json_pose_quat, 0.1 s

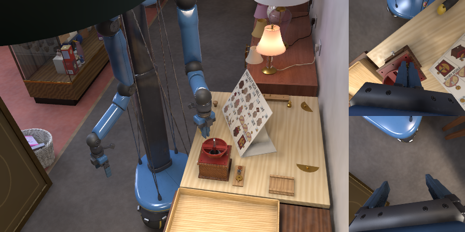R 132 -449 726, 0 0 -100, 98 22 0, 94. L 483 9 977, 0 0 -100, 2 100 0, 8. Base. Camera 1556 -715 2111, -70 37 -61, 53 84 -10
{"right": {"position": [0.132, -0.449, 0.726], "rotation": [0.001, 0.624, 0.781, -0.001], "gripper": 0.094}, "left": {"position": [0.483, 0.009, 0.977], "rotation": [0.002, 0.010, 1.000, -0.001], "gripper": 0.008}, "base": [0.000, 0.000, 0.000]}

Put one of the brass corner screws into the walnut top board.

{"left": {"position": [0.482, 0.005, 0.949], "rotation": [0.005, 0.011, 1.000, -0.004], "gripper": 0.000}}
